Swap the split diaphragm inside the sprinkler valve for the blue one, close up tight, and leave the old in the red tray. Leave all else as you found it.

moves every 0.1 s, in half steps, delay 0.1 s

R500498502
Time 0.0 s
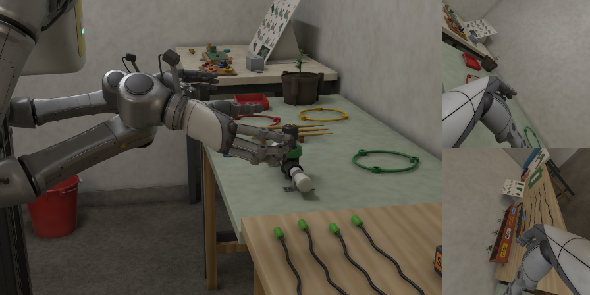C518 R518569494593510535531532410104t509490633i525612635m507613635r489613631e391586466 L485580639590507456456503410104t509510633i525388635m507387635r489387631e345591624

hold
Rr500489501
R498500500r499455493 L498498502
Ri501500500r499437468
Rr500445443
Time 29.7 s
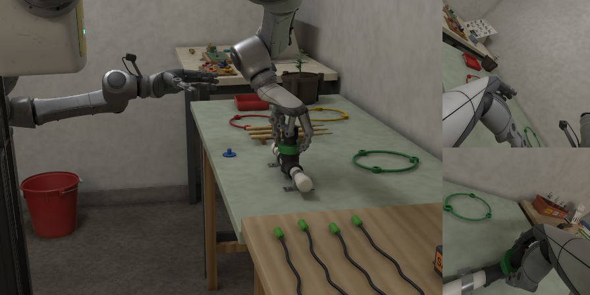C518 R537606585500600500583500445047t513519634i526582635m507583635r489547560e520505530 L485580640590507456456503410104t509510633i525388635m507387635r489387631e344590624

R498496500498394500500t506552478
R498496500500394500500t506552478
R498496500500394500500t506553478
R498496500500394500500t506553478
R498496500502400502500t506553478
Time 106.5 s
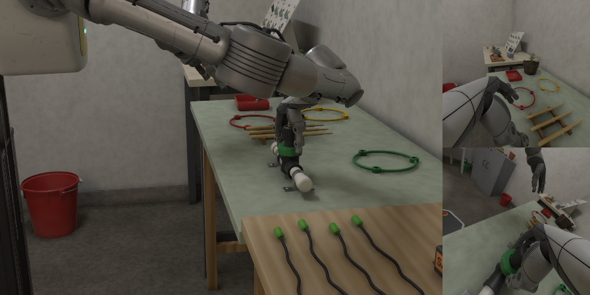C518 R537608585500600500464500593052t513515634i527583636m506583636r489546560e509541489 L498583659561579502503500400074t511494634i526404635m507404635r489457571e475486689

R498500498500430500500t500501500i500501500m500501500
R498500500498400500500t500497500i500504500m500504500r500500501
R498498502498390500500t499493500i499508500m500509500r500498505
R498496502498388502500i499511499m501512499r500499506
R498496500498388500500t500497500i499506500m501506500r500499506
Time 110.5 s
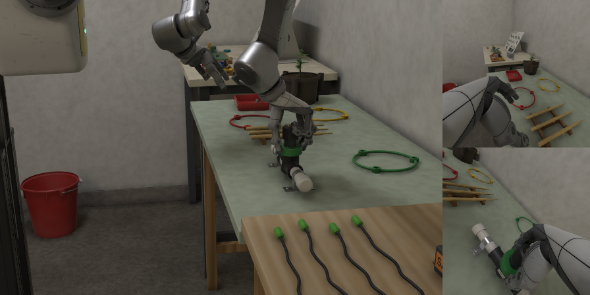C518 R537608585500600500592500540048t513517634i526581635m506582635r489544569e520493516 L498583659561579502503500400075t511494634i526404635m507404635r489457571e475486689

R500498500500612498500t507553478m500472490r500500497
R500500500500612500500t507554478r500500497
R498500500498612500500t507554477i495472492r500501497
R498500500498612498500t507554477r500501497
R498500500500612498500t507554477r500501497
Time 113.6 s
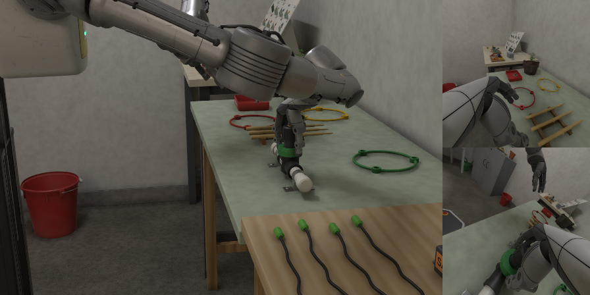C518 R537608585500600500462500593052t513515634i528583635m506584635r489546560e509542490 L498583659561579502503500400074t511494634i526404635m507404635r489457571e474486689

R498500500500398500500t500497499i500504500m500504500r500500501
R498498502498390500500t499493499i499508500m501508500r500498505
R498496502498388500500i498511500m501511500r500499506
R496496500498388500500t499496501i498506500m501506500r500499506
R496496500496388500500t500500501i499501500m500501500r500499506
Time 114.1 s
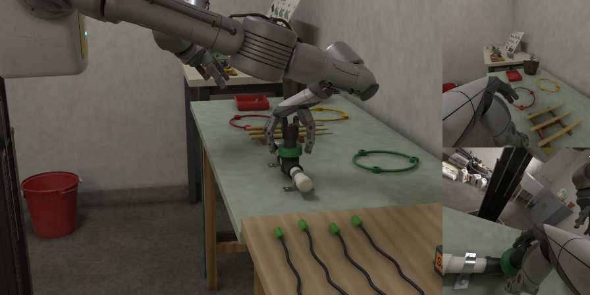C518 R537609585500600501403500524068t512509633i527593636m507594636r489545565e514539513 L498583659561579502503500400074t511494634i526404635m507404635r489457571e474486689

R498496500496388498500i499497500m500497500r500499505
R498496500496388498500t500502500m500497500
R498496498496388500500
R498496498496388500500
R498496498498386498500
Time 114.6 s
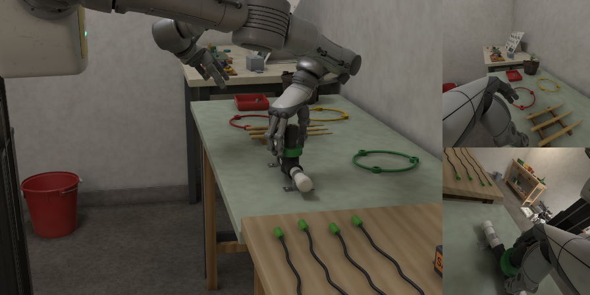C518 R537608585500600501430500429065t512510634i525591636m507592636r489544571e515530536 L498583659561579502503500400074t511494634i526404635m507404635r489457571e474486689

R498496496498388498500
R498498496498388500500
R498498498498388500500
R498498498498390500500
R498496498498390500500
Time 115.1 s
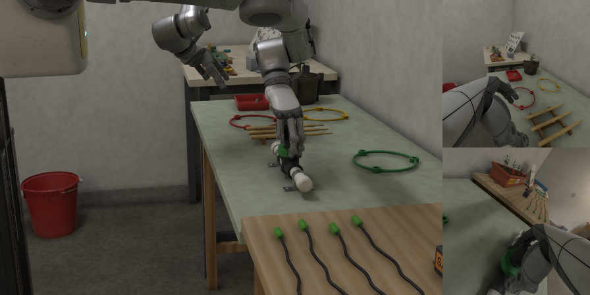C518 R537608585500600500528500404065t512510634i525591636m507591636r489544571e518517538 L498583659561579502503500400074t511494634i526404635m507404635r489457571e474486689

R498496498500390500500
R498498498500392500500
R498498496500392500500
R498498496500390500500
R498496498500390500500
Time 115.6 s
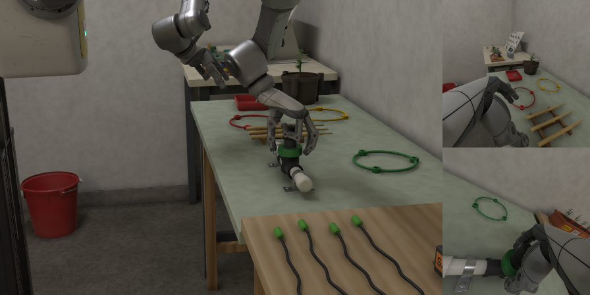C518 R537608585501600499599499486065t512510634i525591636m507591636r489544571e520500525 L498583659561579502502500400074t511494634i526404635m507404635r489457571e474486689

R498496498500392500500
R498498498500392502500
R500498498502416502500
R500498498502458502500
R500498498502490500500
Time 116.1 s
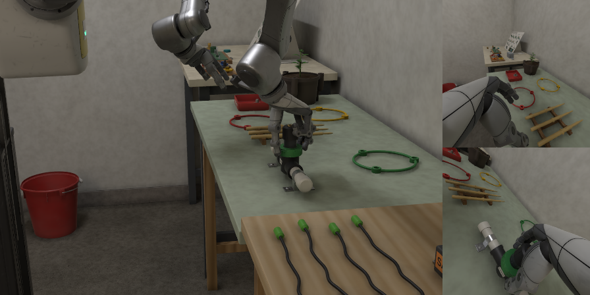C518 R537608585501600499580500561065t512510634i525591636m507591636r489544571e520492514 L498583659561579502502500400074t511494634i526404635m507404635r489457571e474486689

hold
hold
hold
Rt500503500i500497500m500496500
R500498500500502500500t501506500i500493500m500493500
Rt501509500i500491500m500490500
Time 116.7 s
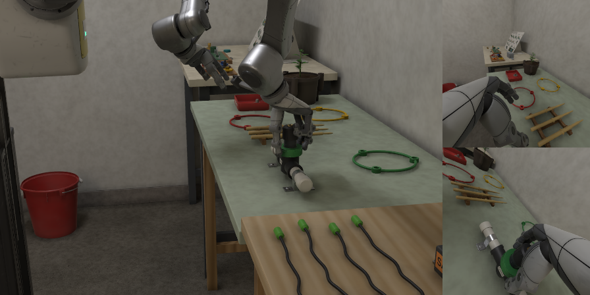C518 R537608585501600500579500561062t512512634i525590636m507589636r489544571e520491513 L498583659561579502503500400074t511494634i526404635m507404635r489457571e474486689

R498498500500502500500t502511500i500489500m500489500
Rt500499500i500489500m500489500
R498498500500510500500t500509499i500496499m500495498
R496500498500546500500t503531493i499487497m499486495r500500498
R496500498502586500500t506551483i498479494m499479491r500500497e504540534
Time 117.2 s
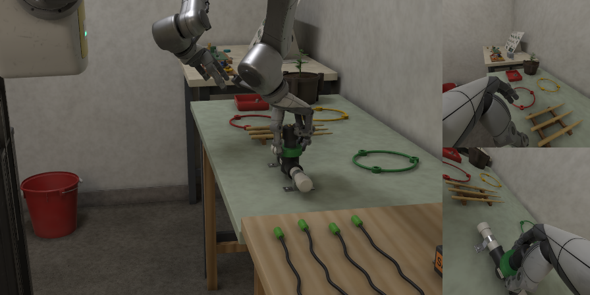C518 R537608585501600499584500555051t513514634i526581636m507582636r489544571e520492513 L498583659561579502503500400074t511494634i526404635m507404635r489457571e474486689

R496498500502606500500t507555479i497475493m499475490r500500497
R498498502500610500500t507555478i497472492m499472489r500500497
R498498502498610500500t507554478i497471492r500500497
R498498502498610498500t507554478r500500497
R498498502500610498500t507554478r500501497
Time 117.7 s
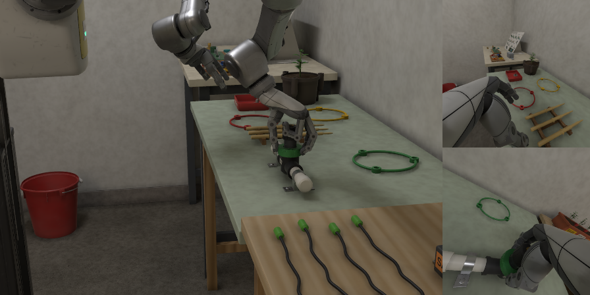C518 R537608585500600500592500462048t513517634i527581635m507582635r489544566e520503525 L498583659561579502503500400074t511494634i526404635m507404635r489457571e474486689

R498498502500610498500t507554478r500501497
R500498502500610500500t507554477r500501497
R500498502500610500500t507554477r500501497
R500498502500610498500t507554478m498471489
R500498502500610498500t507554478i495471491r500501498
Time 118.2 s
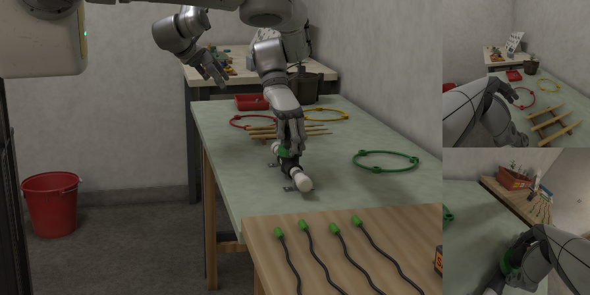C518 R537609585500600499516499401048t513518634i527582636m507582636r489545561e518518537 L498583659561579502503500400074t511494634i526404635m507404635r489457571e474486689

R500498500502610498500t507553478i495470491
R500498500502608498500t507553478
R498498500502610500500t507553478
R498498500502610500500t507553478
R498498500502610498500t507553478
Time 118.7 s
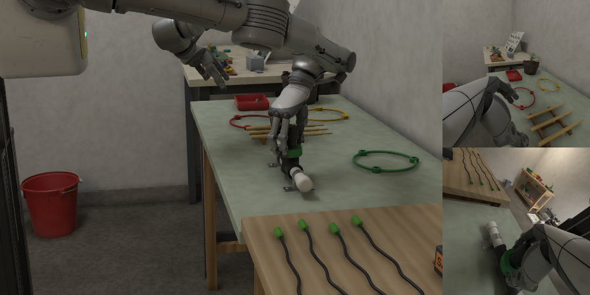C518 R537609585500600499425500434048t513518634i525582636m505582636r489546560e515530538 L498583659561579502503500400074t511494634i526404635m507404635r489457571e474486689

R498498500502610498500t506553478
R498498500502610500500t506553478
R498498500502610500500t506553478
R498498500502608498500t506553478
R498498500502608498500t506553478
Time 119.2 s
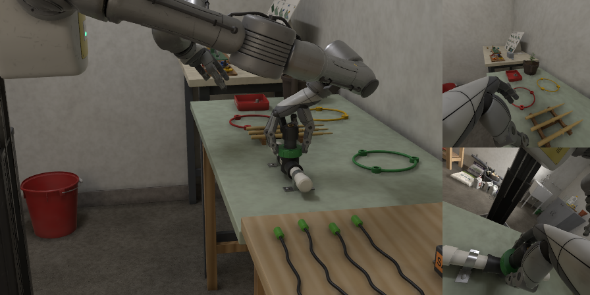C518 R537609585500600499405500530048t513518634i525582636m505582636r489546560e515539518 L498583659561579502502500400074t511494634i526404635m507404635r489457571e474486689

R498498500502608498500t506554478
R498498500502608498500t506554478
R498498498502610498500t506554478m501472489
R496498498502604498500t506554477
R500498500504566498500t506554477i495472491
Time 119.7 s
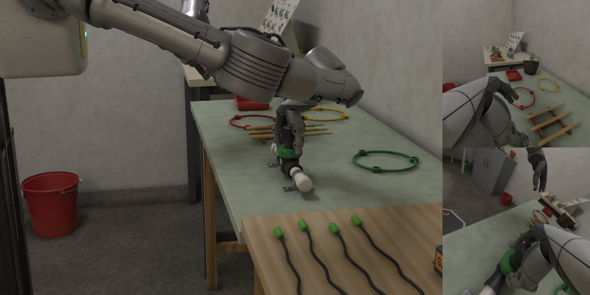C518 R537609585500600499473501596047t513517634i528580636m507582636r489546560e509543490 L498583659561579502502500400074t511494634i526404635m507404635r489457571e474486689

R500498500502528498500t506554478
Rt506554478i495474492
Rt506554478
Rt504542488i496481495m496478493
Rt501515498i498493499m499492498
Rt500499500i501500500m501500500
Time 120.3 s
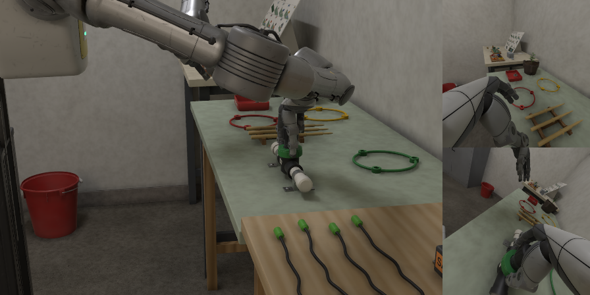C518 R536609585499600500492500600048t513517634i528579635m510582636r489547560e508541484 L498583659561579502503500400074t511494634i526404635m507404635r489457571e474486689

Ri500501500m501500500
Rm500501500
Rt500501500i499501500
Rt500498500i499502500m499503500
Rt499495499i499506499m498506499r500499502
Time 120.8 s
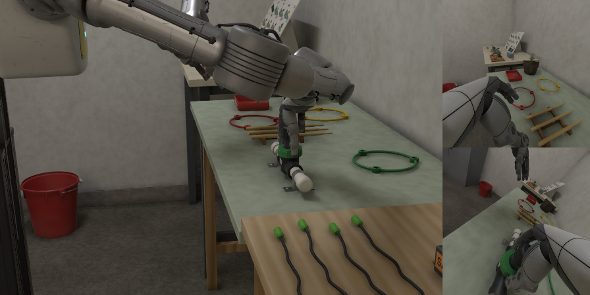C518 R537608585500600500494500600053t513514634i529582636m511585636r489546560e508541484 L498583659561579502503500400074t511494634i526404635m507404635r489457571e474486689

Rt499495499i498510499m497509499r500497507
Rt499495499i497512499m498509499r500498509
Rt499495500i498510500m498509500r500498507
Rt499493501i499509501m499509500r500500505
Rt499492500i500508501m499509500
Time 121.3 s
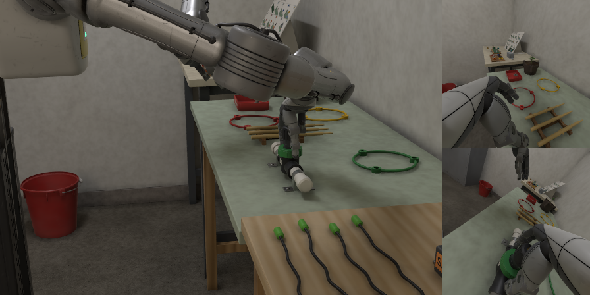C518 R537609585501600500494500600074t511507633i526596635m507597635r489543569e508541484 L498583659561579502503500400074t511494634i526404635m507404635r489457571e474486689

Ri500505500m500505500
Rm500501500r500500501
Rt500499500
Rm500498500
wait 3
R498494500
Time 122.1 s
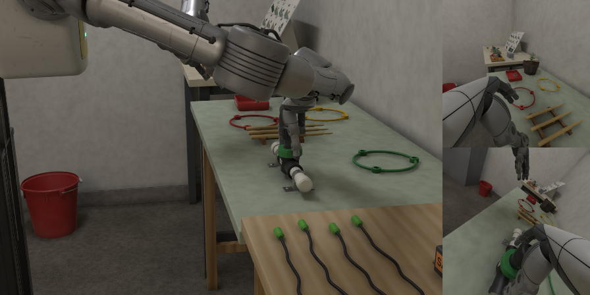C518 R537609585501600500494500600086t510500634i526602635m507602635r489543571e508541484 L498583659561579502503500400074t511494634i526404635m507404635r489457571e474486689

R498484500
R498472500
R498448500
R498426500
R498412500
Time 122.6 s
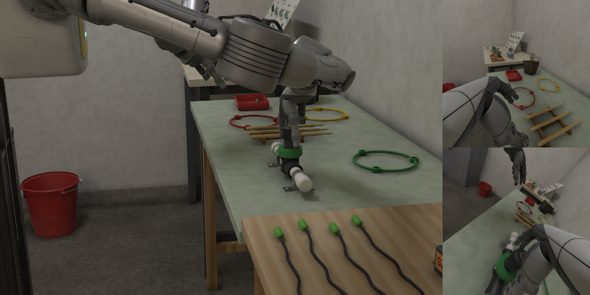C518 R537600585501600500494500600086t510500634i526602635m507602635r489543571e509537483 L498583659561579502503500400074t511494634i526404635m507404635r489457571e474486689

R494408498
R481410489
R465418480
R451432472
R446448467
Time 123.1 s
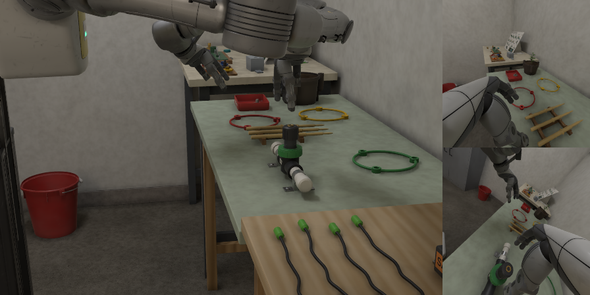C518 R532578582501600500494500600086t510500634i526602635m507602635r489543571e511524477 L498583659561579502502500400074t511494634i526404635m507404635r489457571e474486689

R455466474
R471480485
R486492493
hold
R498498500
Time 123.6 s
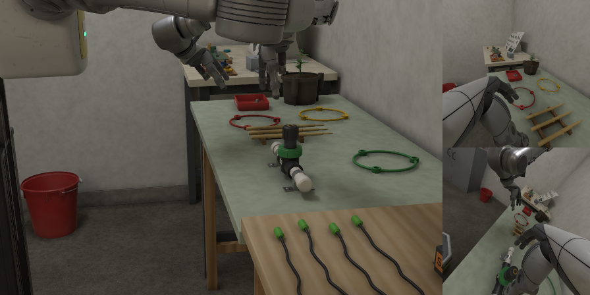C518 R524571577501600500494500600086t510500634i526602635m507602635r489543571e508518470 L498583659561579502503500400074t511494634i526404635m507404635r489457571e474486689

hold
hold
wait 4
R496498502
hold
hold
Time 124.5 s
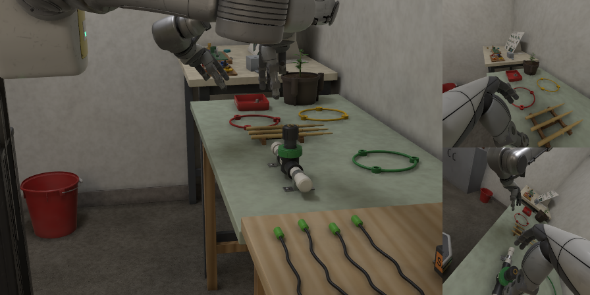C518 R524571577501600500494500600086t510500634i526602635m507602635r489543571e508518470 L498583659561579502503500400074t511494634i526404635m507404635r489457571e474486689

hold
hold
hold
hold
hold
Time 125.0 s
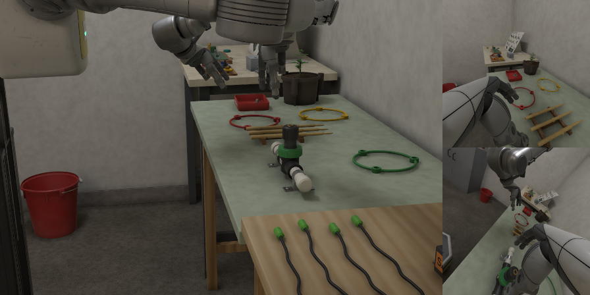C518 R524571577501600500494500600086t510500634i526602635m507602635r489543571e508518470 L498583659561579502503500400074t511494634i526404635m507404635r489457571e474486689

hold
hold
hold
hold
hold
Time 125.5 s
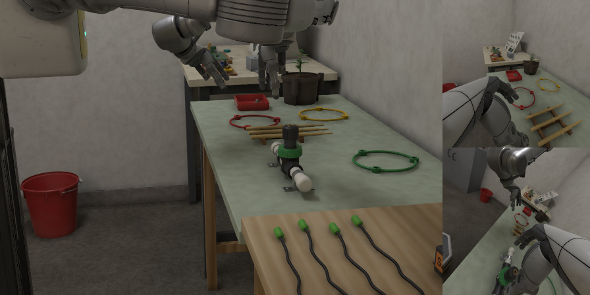C518 R524571577501600500494500600086t510500634i526602635m507602635r489543571e508518470 L498583659561579502503500400074t511494634i526404635m507404635r489457571e474486689

done
